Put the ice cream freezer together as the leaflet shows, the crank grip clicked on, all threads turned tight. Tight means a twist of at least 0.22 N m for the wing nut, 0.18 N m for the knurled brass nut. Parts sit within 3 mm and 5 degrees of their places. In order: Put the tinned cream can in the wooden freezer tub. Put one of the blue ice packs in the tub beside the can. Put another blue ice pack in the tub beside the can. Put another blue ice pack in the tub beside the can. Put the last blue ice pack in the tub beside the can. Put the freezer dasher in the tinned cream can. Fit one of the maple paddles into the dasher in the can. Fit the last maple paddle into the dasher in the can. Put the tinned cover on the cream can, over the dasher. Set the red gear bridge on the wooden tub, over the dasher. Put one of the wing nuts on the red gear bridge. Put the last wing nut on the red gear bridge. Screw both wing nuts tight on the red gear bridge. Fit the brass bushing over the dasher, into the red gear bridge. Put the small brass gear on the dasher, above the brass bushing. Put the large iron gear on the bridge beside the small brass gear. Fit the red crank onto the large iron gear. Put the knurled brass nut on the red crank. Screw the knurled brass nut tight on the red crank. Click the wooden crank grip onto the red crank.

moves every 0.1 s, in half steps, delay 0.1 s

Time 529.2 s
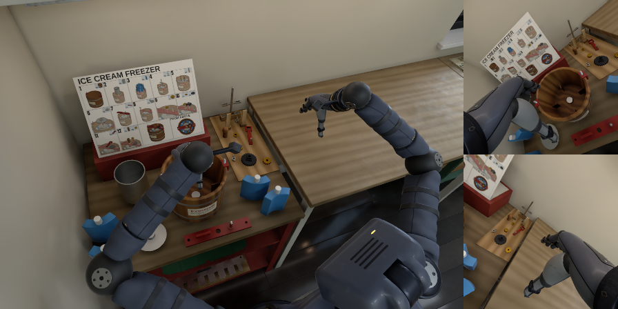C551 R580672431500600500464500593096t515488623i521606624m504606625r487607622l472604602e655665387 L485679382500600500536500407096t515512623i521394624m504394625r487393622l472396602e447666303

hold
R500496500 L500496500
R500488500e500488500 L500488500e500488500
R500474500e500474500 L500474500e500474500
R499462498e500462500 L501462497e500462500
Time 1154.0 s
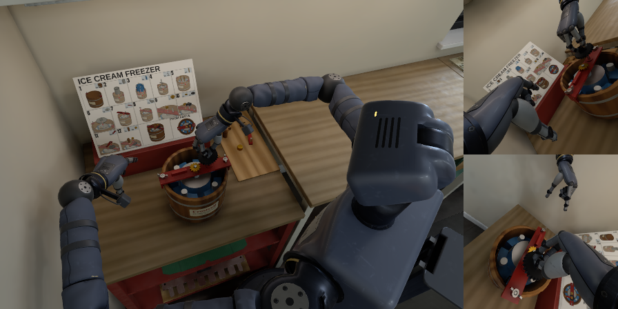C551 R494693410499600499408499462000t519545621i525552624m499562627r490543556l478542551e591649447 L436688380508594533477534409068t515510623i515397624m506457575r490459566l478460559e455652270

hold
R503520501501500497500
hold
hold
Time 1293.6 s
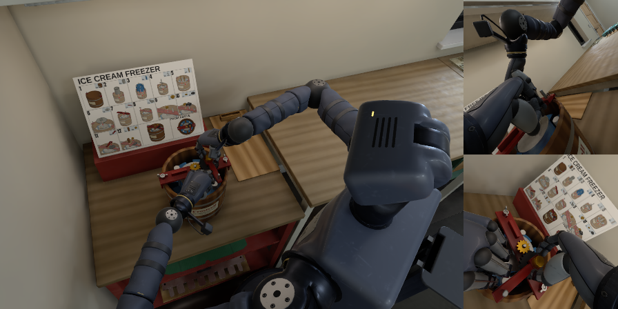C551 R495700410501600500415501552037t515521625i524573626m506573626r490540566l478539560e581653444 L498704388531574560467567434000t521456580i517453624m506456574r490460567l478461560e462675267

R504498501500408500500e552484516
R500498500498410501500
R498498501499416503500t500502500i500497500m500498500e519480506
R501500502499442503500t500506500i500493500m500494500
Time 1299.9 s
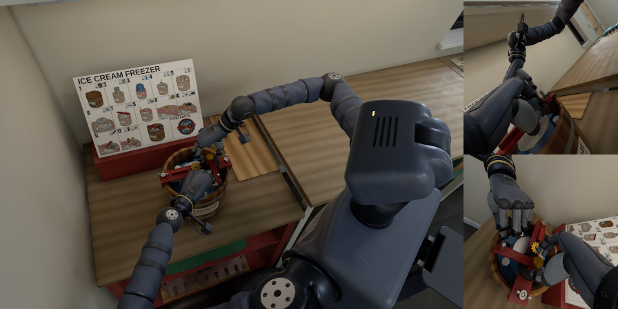C551 R495700410500600500403500475038t515520624i524573625m506573625r490540566l479539560e592649448 L499704388531574560467567434000t521456580i518452625m506456574r490460567l478461560e462675267

R503500501
R505500503
hold
R503500501t500504500i500497500m500496500
R504500501t500505500i500496500m500495500
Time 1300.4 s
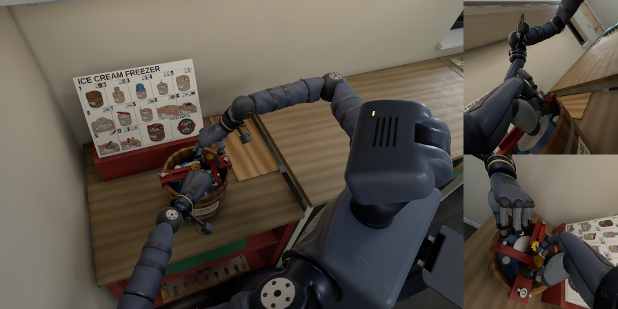C551 R496700411500600500403500475038t515520624i524573625m506573625r490540566l479539560e593649448 L499704388531574560467567434000t521456580i518452625m506456574r490460567l478461560e462675267

R509500501i500496500m500495500
Rt500504500i500496500m500495500
Rt500504500i500496500m501500500
Rt500504500i500501500m500500499
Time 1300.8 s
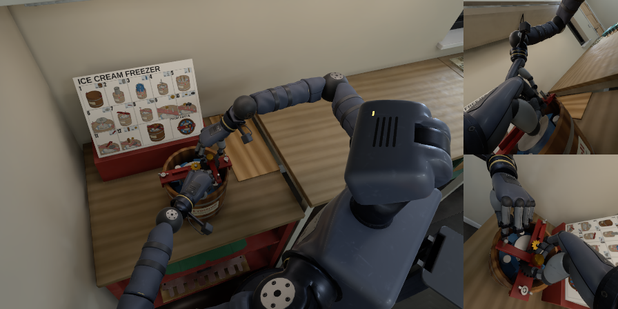C551 R497700411500600500403500475028t515526624i524569625m506568626r490540566l479539560e594649448 L499704388531574560467567434000t521456580i518452625m506456574r490460567l478461560e462675267

R502502499502502499500t500504500
R504502501500516500500t500504500
R504500499500530500500t500504500m500500501
R504500499500536500500t500504500e496492499
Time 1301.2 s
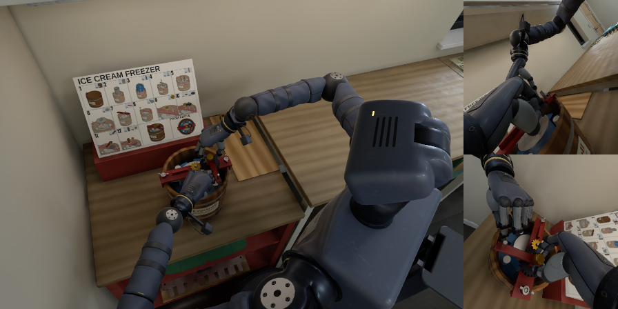C551 R497700411500600500402500483025t515531624i524571625m506570625r490540566l479539560e594649448 L499704388531574560467567434000t521456580i518452625m506456574r490460567l478461560e462675267

R502500499500538500500t500504500m501500500
R502500499500538500500t500504500m500499499
R502500499500536500500t500499500m500498499
R502500499500536500500t501512495i499492498m499491497r500500499l500500499
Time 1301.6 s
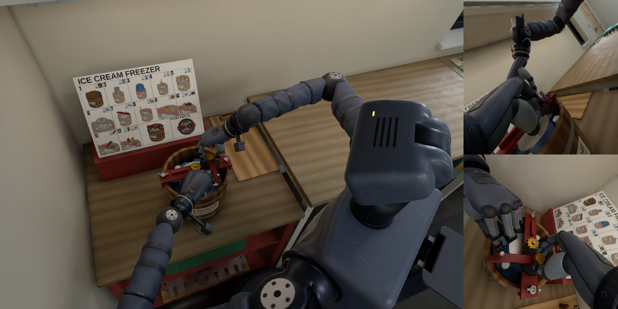C551 R498700411500600500401500514022t515534625i524571625m507571625r490540566l479539560e592648448 L499704388531574560467567434000t521456580i518452625m506456574r490460567l478461560e462675267

R502500499500538500500t503525489i498485496m499484495r500500497l500500497
R502500499500538500500t504534482i497481494m499480492 L500498500
R502498499500536500500t504532484r500500497l501500497
R502498499500522500500r500500497l501501498
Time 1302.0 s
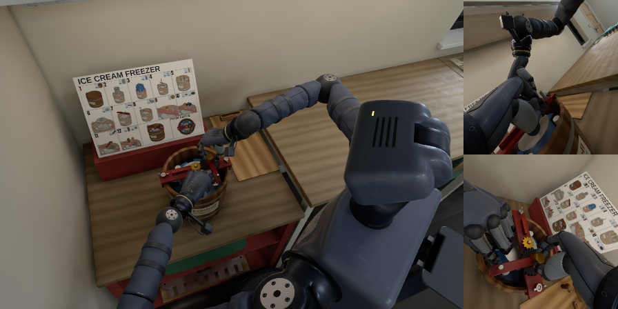C551 R498700411500600500408500540018t516537623i524570625m506569625r490540563l479539557e588650447 L499704388531574560467567434000t521456580i518452625m506456574r490460567l478461560e462675267

Rr500500497l501501498
Ri498482495r500500497l500500498
hold
R503498501499502498500r500500497l500500498
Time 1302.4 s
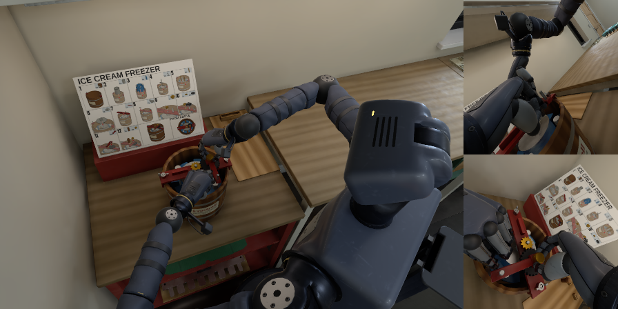C551 R498700411500600500410500543017t516537623i525569625m506569625r491540560l479540554e587650446 L499704388531574560467567434000t521456580i518452625m506456574r490460567l478461560e462675267

R502498499499516498500e487490498
R501498497500530500500
R501498497500536500500t503532484r499501499l500501498
R501498497499538498500
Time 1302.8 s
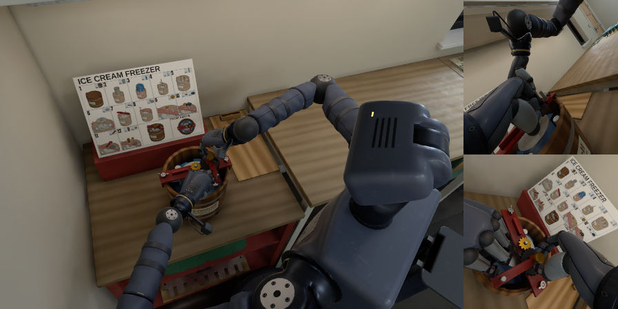C551 R497700410499600500417500556017t515537623i525569625m506568625r491540558l479540553e585649446 L499704388531574560467567434000t521456580i518452625m506456574r490460567l478461560e461675267

R501498497499538498500
R502498499499536498500t506532484r500501499l500501499
R503498501499522498500
R504498501t510532484i496485495r500502499
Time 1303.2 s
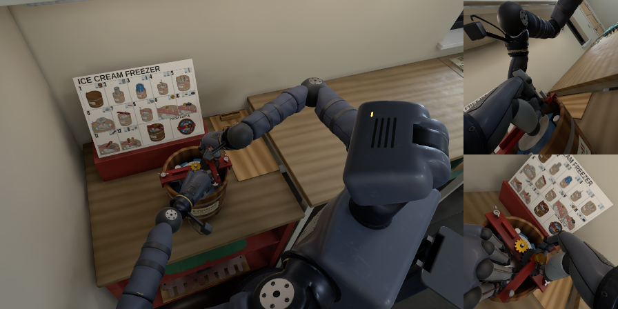C551 R497700410500600500434500575016t510537623i526567625m507569625r490541557l478542551e577651443 L498704388531574560467567434000t521456580i518452625m506456574r490460567l478461560e461675267

hold
Rt512532484
R504498501499504498500
R504498501499514498500
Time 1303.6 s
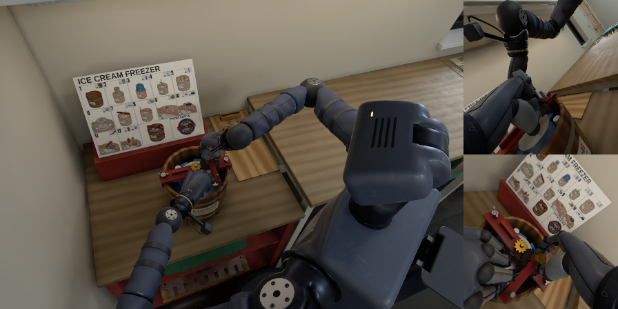C551 R497700410500600500435500576016t511537623i526567625m506569625r490543556l478542551e576651442 L498704388531574560467567434000t521456580i518452625m506456574r490460567l478461560e461675267

R504498501499524498500
R504498501499528498500t513532483i495484494
R504498501499530498500
R505498503499530498500
